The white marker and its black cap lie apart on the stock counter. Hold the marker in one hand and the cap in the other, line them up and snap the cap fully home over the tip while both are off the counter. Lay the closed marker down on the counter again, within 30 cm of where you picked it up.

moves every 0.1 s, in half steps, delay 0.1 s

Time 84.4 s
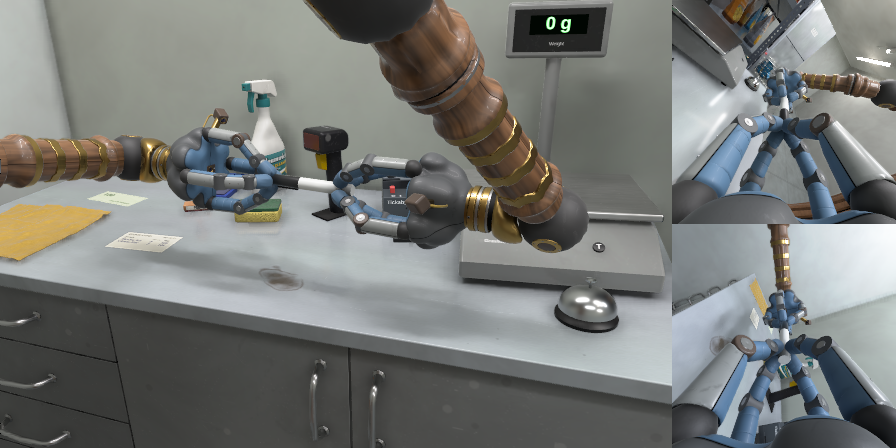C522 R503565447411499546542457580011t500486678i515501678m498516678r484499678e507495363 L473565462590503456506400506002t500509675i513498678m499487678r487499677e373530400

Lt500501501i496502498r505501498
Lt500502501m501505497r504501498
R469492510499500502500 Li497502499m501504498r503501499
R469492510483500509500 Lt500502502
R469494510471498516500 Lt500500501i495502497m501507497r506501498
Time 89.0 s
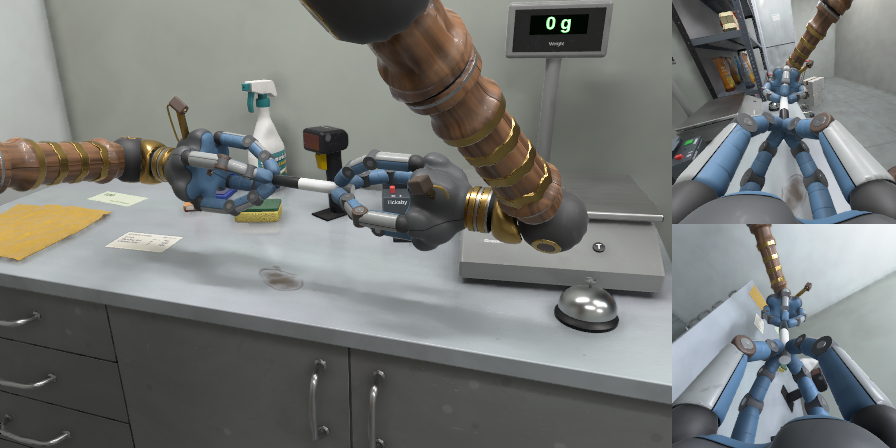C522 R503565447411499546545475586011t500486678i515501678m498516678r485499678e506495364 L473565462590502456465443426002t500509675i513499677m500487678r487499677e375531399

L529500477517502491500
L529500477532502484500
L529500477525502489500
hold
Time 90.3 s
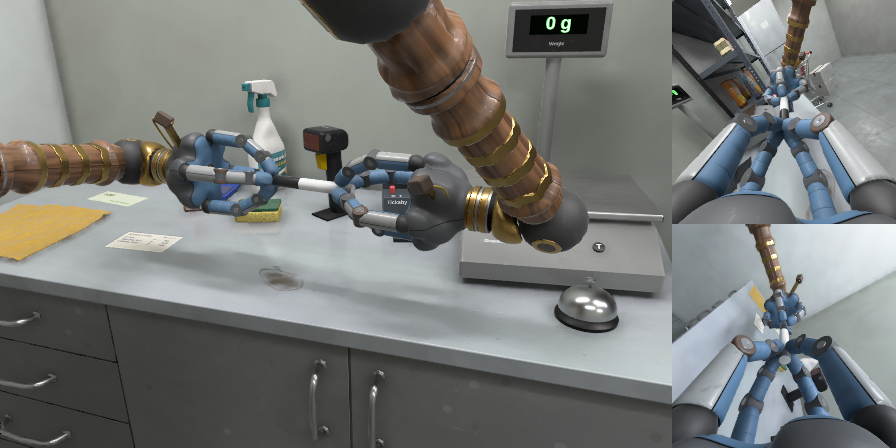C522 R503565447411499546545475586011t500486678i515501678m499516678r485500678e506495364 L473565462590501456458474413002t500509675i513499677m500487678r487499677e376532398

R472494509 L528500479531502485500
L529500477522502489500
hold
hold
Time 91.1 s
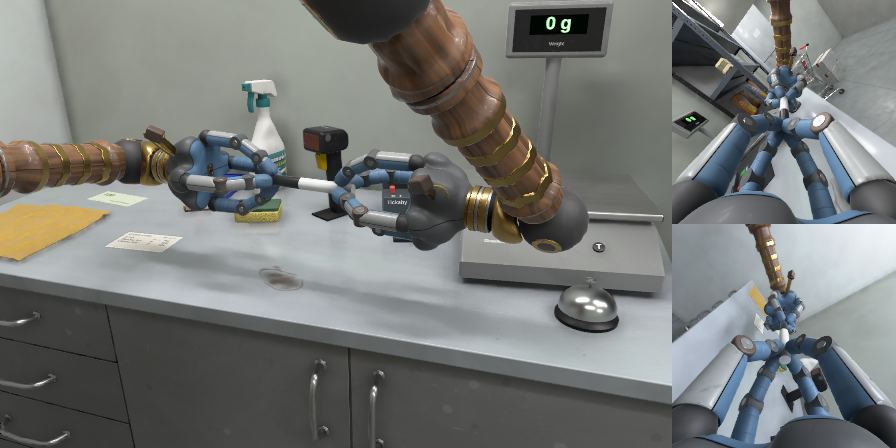C522 R503565447411499546545475586011t500486678i515501678m499516678r485500678e506495364 L473565462590500456456505410002t500509675i513499677m500487678r487499677e376532398

hold
hold
L528498479517502491500
R469494510 L528498479532500484500
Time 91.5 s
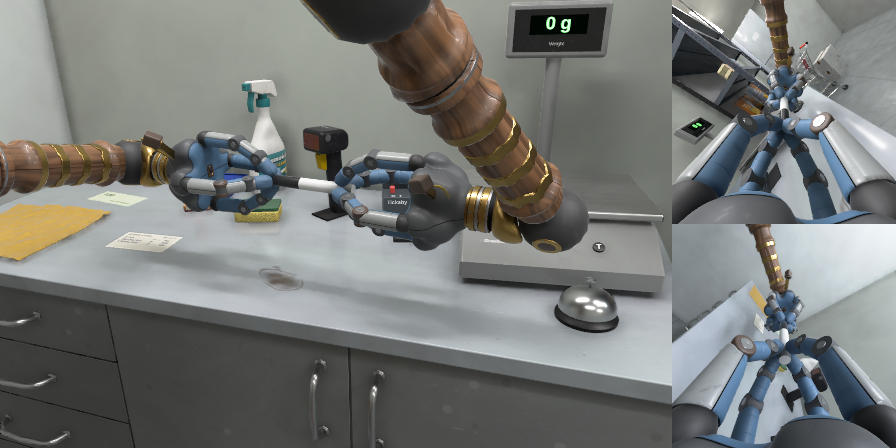C522 R503565447411499546545475586011t500486678i515501678m498516678r485499678e507495364 L473565462590500456456509411002t500509675i513499677m500487678r487499677e376531398

L529500477525500489500
L529500477
hold
hold
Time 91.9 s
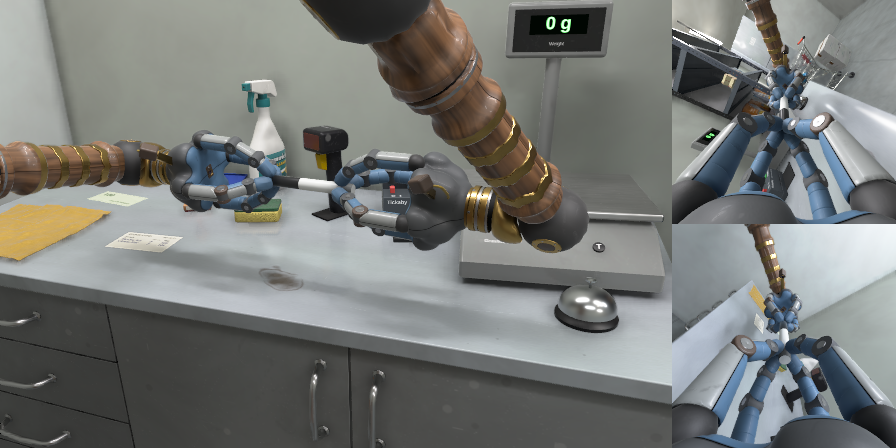C522 R503565447411499546545475586011t500486678i515501678m499516678r485500678e507495364 L473565462590500457458526413002t500509675i513499677m500487678r487499677e376532398

L529498477517504491500
L529498477532504484500
L531498478523502488500
L529500477
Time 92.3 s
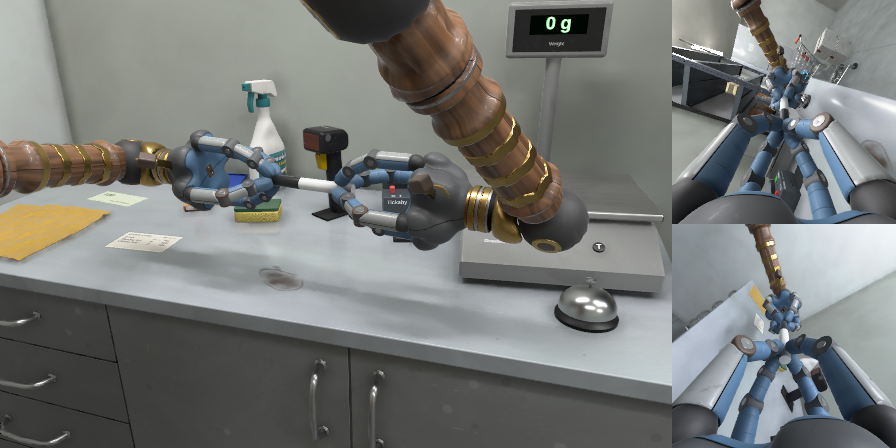C522 R503565447411499546545475586011t500486678i515501678m499516678r485500678e507495364 L473565462590500456460541418002t500509675i513499677m500487678r487499677e377532398

hold
L529498477501502498500
hold
L529498477504502497500
L529498477518502492500
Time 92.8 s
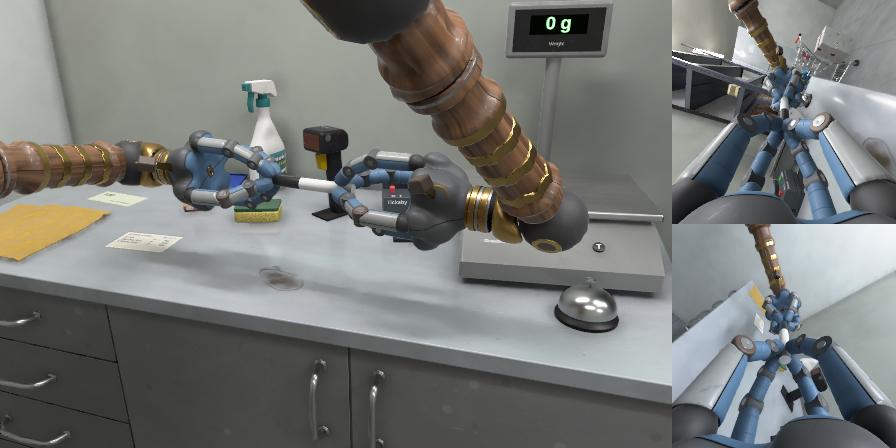C522 R503565447411499546545475586011t500486678i515501678m499516678r485500678e507495364 L473565462590500456460542418002t500509675i513499677m500487678r487499677e377532398

L528500479531502485500
L528500479523502488500
hold
Lt500500501
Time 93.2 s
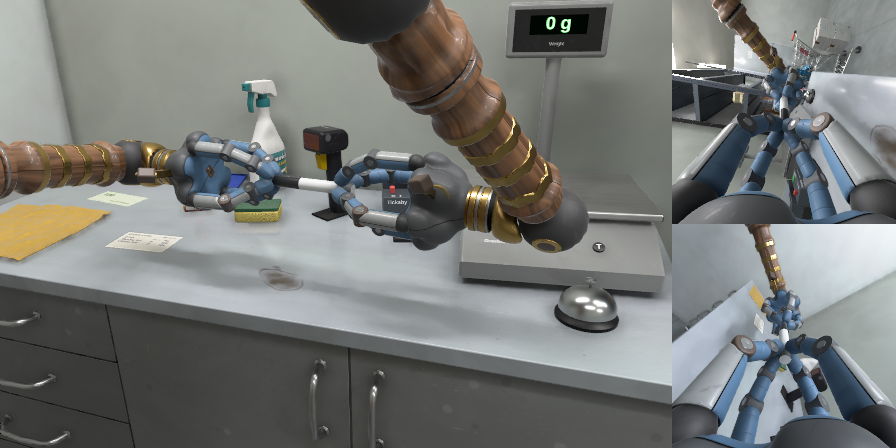C522 R503565447411499546545474586011t500486678i515501678m499516678r485500678e506495364 L473565462590500456464557426002t500509675i513498677m499487678r487499677e377532398

hold
R470494508
R474494506 L523498479497502501500m501507497
R479496504 L520498481495502502500
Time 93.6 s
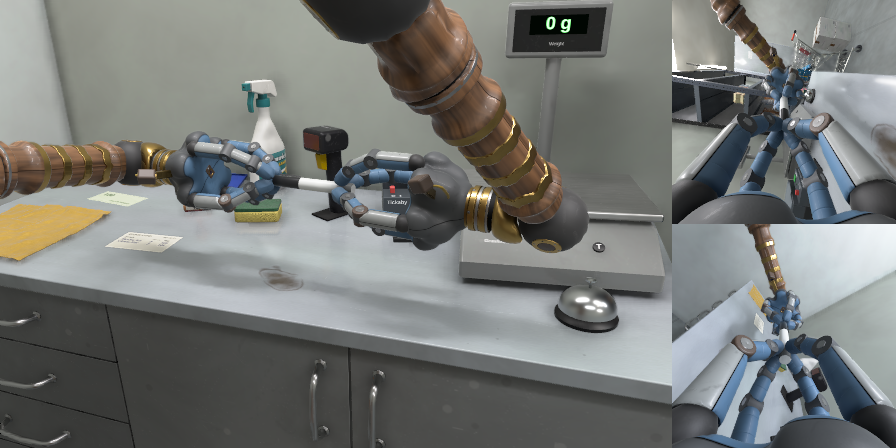C522 R503565447411499546545475586011t500486678i515501678m499516678r485500678e506495364 L473565462590500456464557426002t500508675i513498677m499487678r487499677e377532398

R483496502 L515498485494502503500t500501501m500506497r505501498
R488496500 L511498488494502503500i496501498m500505497r504501498
R491496500 L506498490494502503500t500502501i497501499m500504498r503501499
R494496499 L505496491495500502500m500503498r502501499
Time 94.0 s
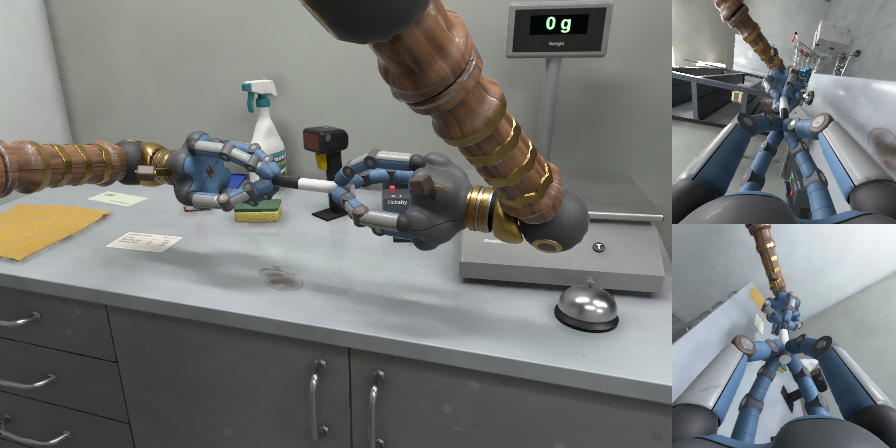C522 R503565446411499546545475586011t500486678i515501678m499516678r485500678e507495364 L472565462590500456462553424002t500509676i513499677m500488678r487499677e378531398

R496496500 L505496491497500501500t500502501i498501499m500502499
hold
hold
Rt500520488i471499481m501471481r528501481 L504498493
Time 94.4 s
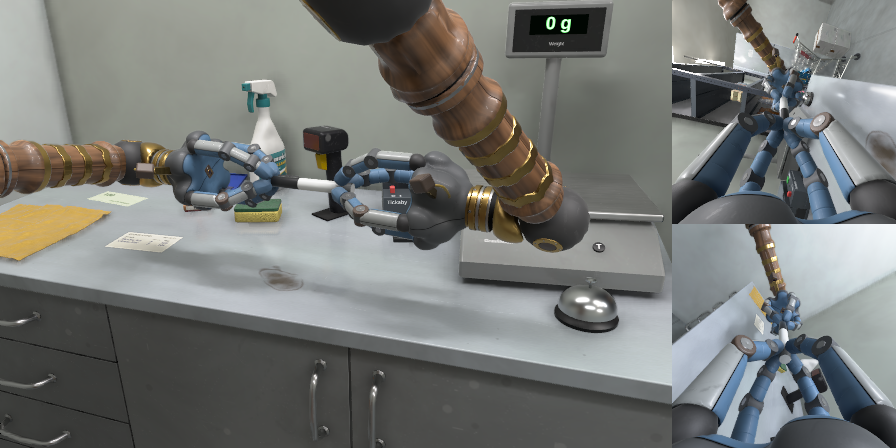C522 R503565446411499545544475586011t500486678i515501678m499516678r485500678e507495363 L472565462590500456462551423003t500510676i513500678m500488678r487499677e378531398

Rt500516491i476499485m501476485r524501485 L500498496t500507502i503500500m500496500r496501500
Rt500514492i479499487m501479487r521500487 L495498497t500517503i514500501m500485501r485501501
R499496497t500512493i481499489m501481489r518500489 L488498500t500521502i520500501m500479501r479500501
R507498492t500511494i483499491m501483491r517500491 L472496509t500517501i518500501m500480501r482500502
